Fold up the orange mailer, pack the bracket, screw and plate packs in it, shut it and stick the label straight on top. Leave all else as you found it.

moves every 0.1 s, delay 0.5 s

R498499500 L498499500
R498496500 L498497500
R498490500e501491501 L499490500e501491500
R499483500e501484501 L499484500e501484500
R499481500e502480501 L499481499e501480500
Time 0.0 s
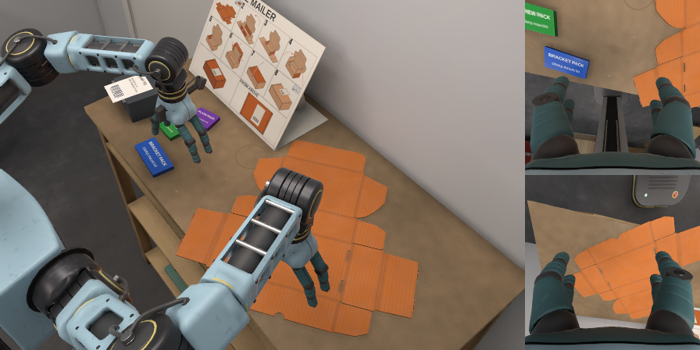C551 R511706361500600500423500564112t519434631i519566631m481566631r481434631e471643297 L453715450500600500577500436111t519566631i519434631m481434631r481566631e379671466

R498485499e502484501 L498485499e501485500
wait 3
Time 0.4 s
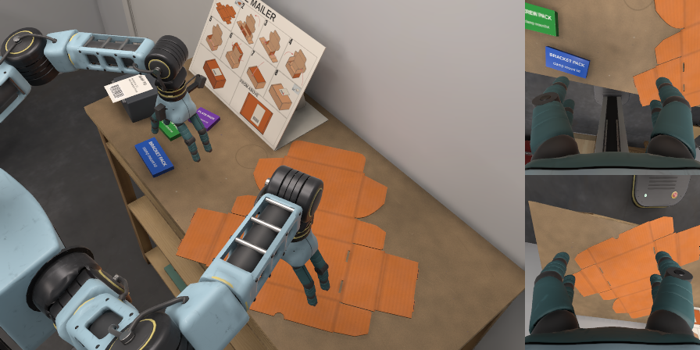C551 R511703362500600500423500564112t519434631i519566631m481566631r481434631e471641297 L453713450500600500577500436111t519566631i519434631m481434631r481566631e379669466

R499499500
hold
hold
B500497498
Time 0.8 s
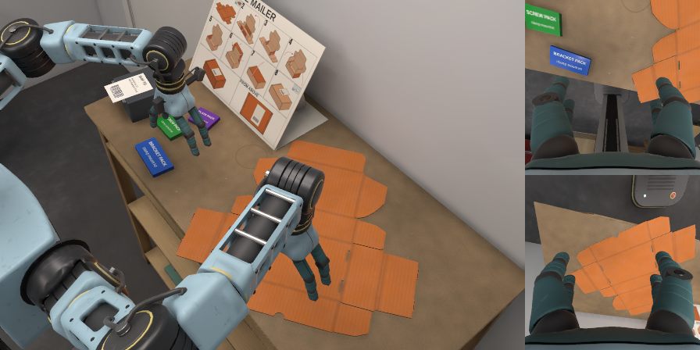C551 R511700361500600500423500564112t519434631i519566631m481566631r481434631e471637297 L453709450500600500577500436111t519566631i519434631m481434631r481566631e379665466

B501489493
B502477486
B502465479
B502456473
B502450468
B502447466
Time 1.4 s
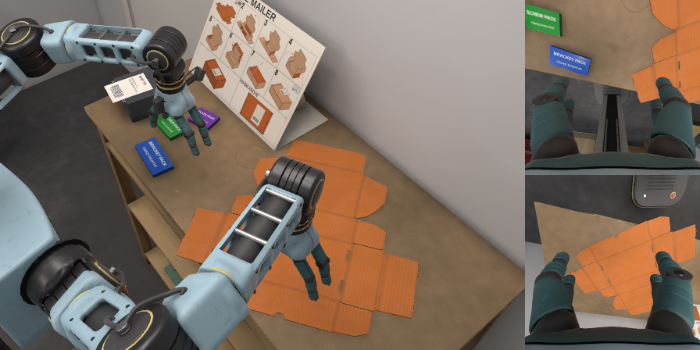C551 R512699360500600500423500564112t519434631i519566631m481566631r481434631e472637295 L455709449500600500577500436111t519566631i519434631m481434631r481566631e382665465

B503447467
B503449469
B502455472
B501463477
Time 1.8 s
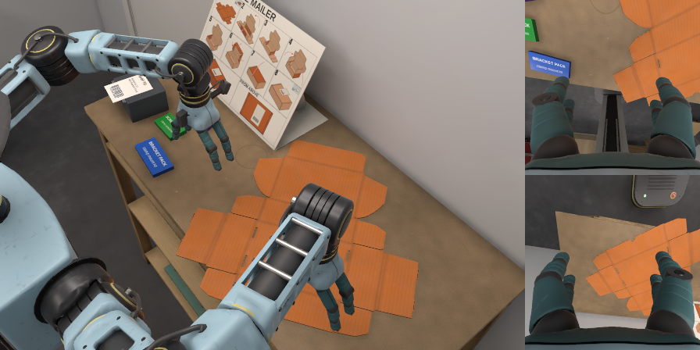C551 R527700337500600500429500570112t519434631i519566631m481566631r481434631e481637276 L477709431500600500571500430111t519566631i519434631m481434631r481566631e405665453

B501474483
B501485490
hold
hold
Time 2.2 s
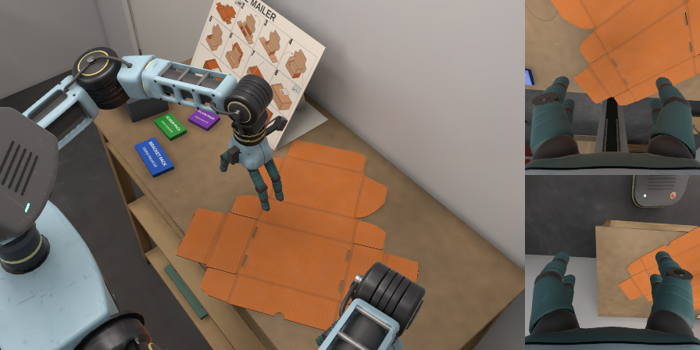C551 R541700312500600500435500576112t519434631i519566631m481566631r481434631e490637253 L499709409499600500565500424111t519566631i519434631m481434631r481566631e431665437

hold
hold
hold
hold
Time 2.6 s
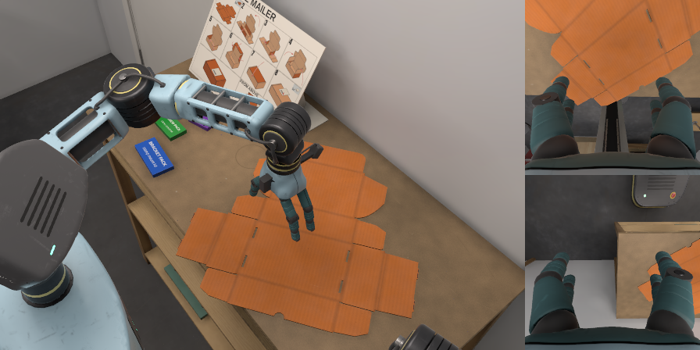C551 R546700298500600500439500579112t519434631i519566631m481566631r481434631e493637245 L509709397500600500561501421111t519566631i519434631m481434631r481566631e440665430

hold
hold
hold
hold
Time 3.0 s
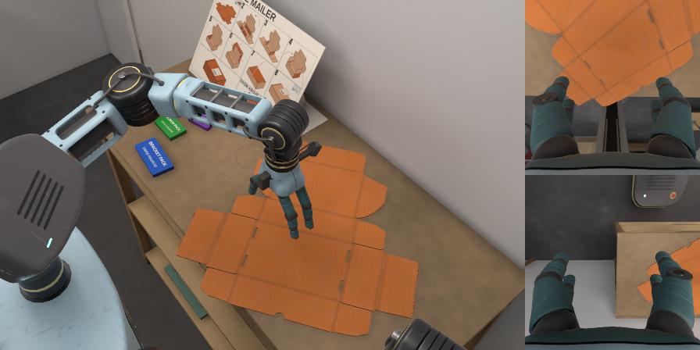C551 R546700300500600500438500579112t519434631i519566631m481566631r481434631e493637245 L508709399500600500562500421111t519566631i519434631m481434631r481566631e440665430

hold
hold
hold
hold
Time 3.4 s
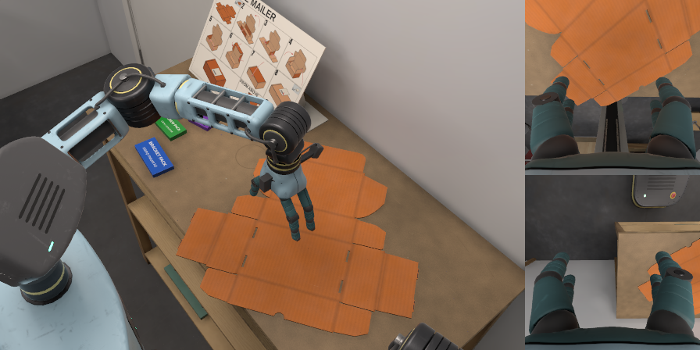C551 R546700299500600500438500579112t519434631i519566631m481566631r481434631e493637245 L509709398500600500562500421111t519566631i519434631m481434631r481566631e440665430

hold
hold
hold
hold
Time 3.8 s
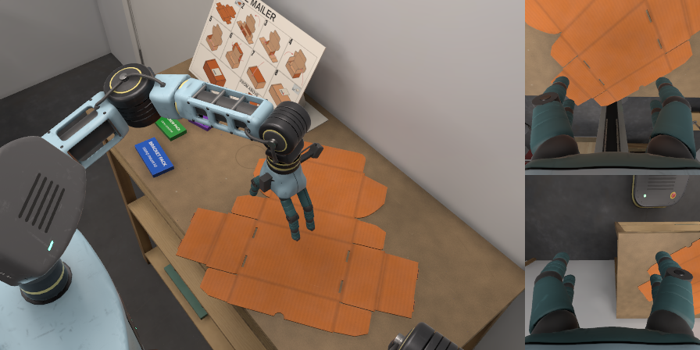C551 R546700299500600500438500579112t519434631i519566631m481566631r481434631e493637245 L509709398500600500562500421111t519566631i519434631m481434631r481566631e440665430

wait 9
R500499499501500500500
R503500497503498500500
R508501494505496501500e506514491
R513503491508493501500e509523486
R519506488512490502500e513533482
R524512486515486502500e516542480
R527520487517482502500e520551482
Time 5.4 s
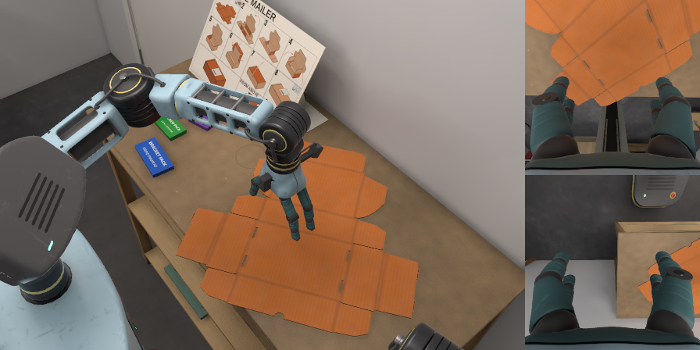C551 R547700299500600501438499579112t519434631i519566631m481566631r481434631e493638244 L509709398500600500562500421111t519566631i519434631m481434631r481566631e440665430

R528530492518478502500e526560487
R528540500519474502500e531566495
R526549513520468502500e536572505
R522556528520463501500
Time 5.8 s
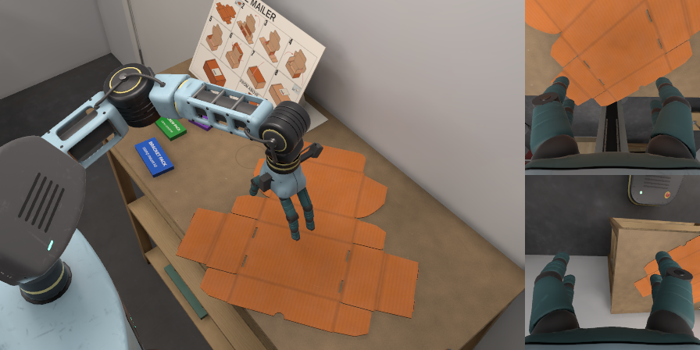C551 R554703295496599516429486569112t519434631i519566631m481566631r481434631e496647239 L509709398500600500562500421111t519566631i519434631m481434631r481566631e440665430

R517559545519457500500e546570535
R511559562518452498500e548561551
R504553577516448496500e547552566
R497542588514444493500e546536579
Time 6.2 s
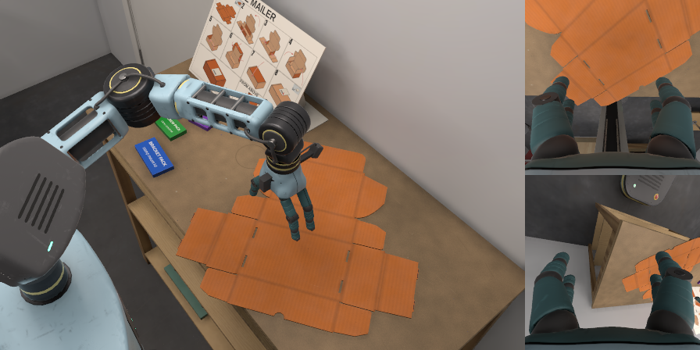C551 R562713295486593533415472544112t519434631i519566631m481566631r481434631e505668236 L509709398500600500562500421111t519566631i519434631m481434631r481566631e440665430

R491530593512442491500e539523587
R488518593509441489500e531508593
R492508591505448484500e523495593
R501500588501458479500e514484592
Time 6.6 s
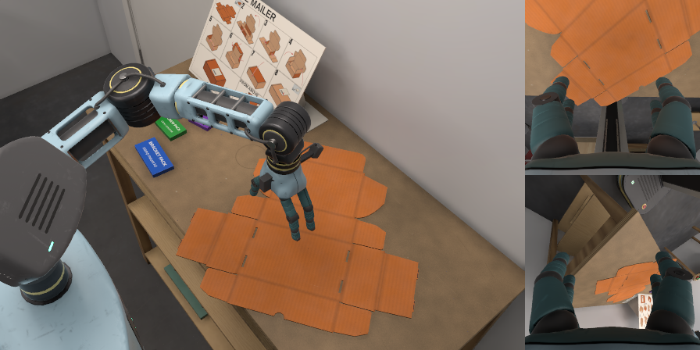C551 R567733312466585540406467489112t519434631i519566631m481566631r481434631e520690250 L509709398500600500562500421111t519566631i519434631m481434631r481566631e440665430

R509492583498467474500e504476585
R513484574496473472500e497471579
R515476564496478471500e492470568
R514472553496481473500e488470556
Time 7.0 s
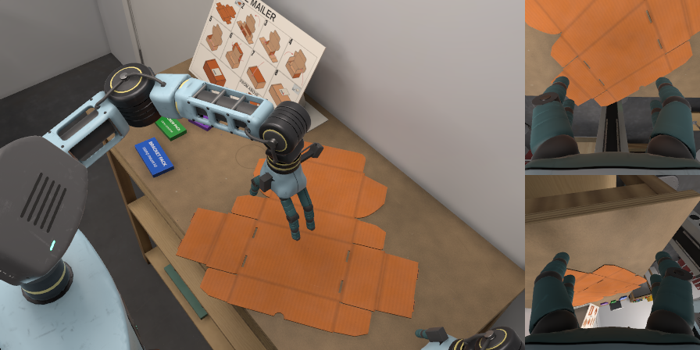C551 R564742342453585523431481430112t519434631i519566631m481566631r481434631e532695279 L509709398500600500562500421111t519566631i519434631m481434631r481566631e440665430

R512471542496485476500
R509474531496488480500
R506480521497492485500
R503488512
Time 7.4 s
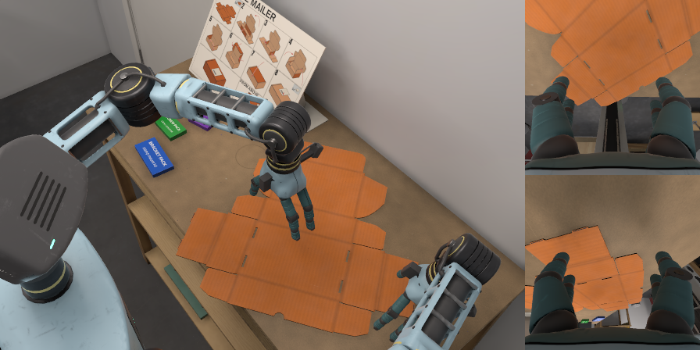C551 R568738368474596507456494410112t519434631i519566631m481566631r481434631e532687306 L509709398500600500562500421111t519566631i519434631m481434631r481566631e440665430

hold
hold
hold
hold
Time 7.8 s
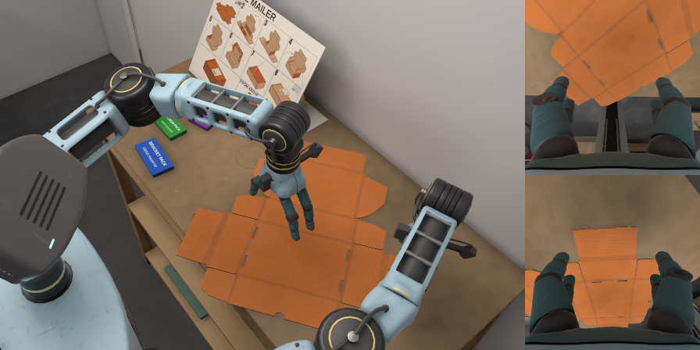C551 R573730380498600500471499404112t519434631i519566631m481566631r481434631e528679318 L509709398500600500562500421111t519566631i519434631m481434631r481566631e440665430

R498499499
hold
R497499499
R496498498
hold
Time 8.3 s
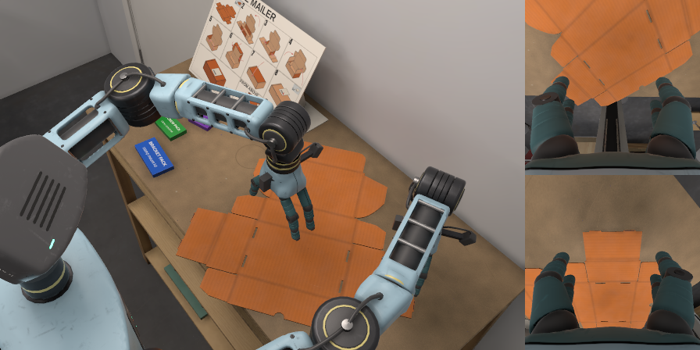C551 R573729381500600500471500404112t519434631i519566631m481566631r481434631e527678320 L509709398500600500562500421111t519566631i519434631m481434631r481566631e440665430

hold
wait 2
R498508499t500505500i500495500m500495500r500505500 L489506503500487500500t500495500i500505500m500505500r500495500
R498516499 L479513506500473500500
R498522499500499499500t500505500 L472519509500463500500t500495500i500505500m500505500r500495500
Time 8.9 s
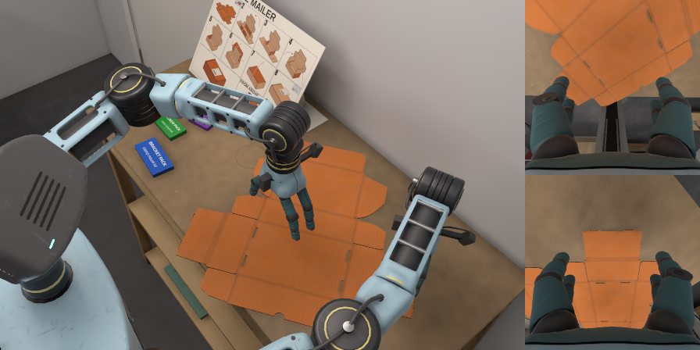C551 R573729381500600500471500404112t519434631i519566631m481566631r481434631e528678319 L509709398500600500562500421111t519566631i519434631m481434631r481566631e440665430

R498523500t500504500i500496500m500496500r500504500 L469521510500459500500t500496500i500504500m500504500r500496500
R498524500t500507501i500490502m500490502r500510502 L469521510500458500500t500493501i500510502m500510502r500489502
R498523499t500501500i500498500m500498500r500502500 L469521510500458500500t500498500i500502500m500502500r500498500
R499516499501500500500t500508501i500487502m500487502r500513502 L469521510500458501500t500492501i500513502m500513502r500487502
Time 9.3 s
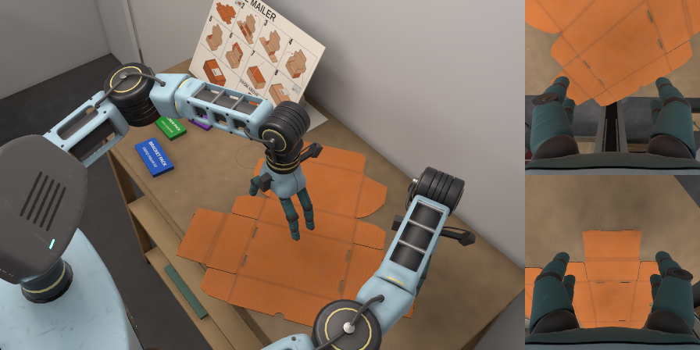C551 R573731380500600500471500404108t519438631i519562631m481562631r481438631e528679318 L506711399500600500571500429108t519562631i519438631m481438631r481563631e438665432

Rt500498499i500503499m500503499r500497499 L469521509500458501500t500502499i500497499m500497499r500503499
L469521509500458501500i500496499m500496499
Ri500506498m500506498r500494498 L469521510500458500500
L469521510500458500500t500502500
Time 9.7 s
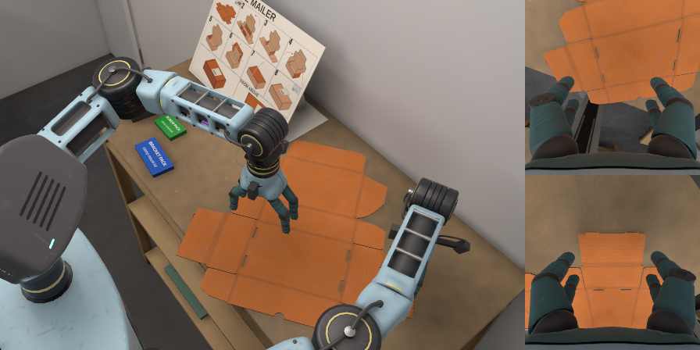C551 R573738381500600500472500404096t519444632i519556632m481556632r481444632e528683318 L498717402501600500593500464096t519556632i519444632m481444632r481556632e429667439

L469521510500458500500e473506512
L469521509500458500500e474505510
L470520509499458501500e474506509
L470520509499458501500e474508508
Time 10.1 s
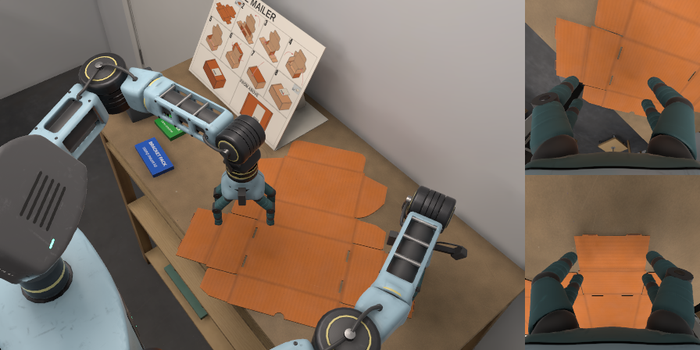C551 R573741381500600500472500404097t519443631i519556632m481556632r481444632e528684318 L488724405500600500599500512097t519557631i519444632m481444632r481556632e420670445

L470521509500458500500e472509508
L469521509500458500500e472507506
L470520509500460500500
L479514506500471501500
